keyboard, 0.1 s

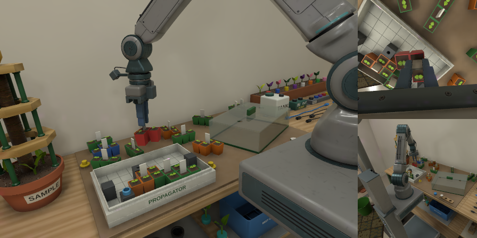R -131 241 677, -5 100 1, 27 0 96, 17. Camera 1206, -2 34 94, 100 7 0

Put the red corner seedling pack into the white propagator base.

> a10 r1 s25 q7 x2
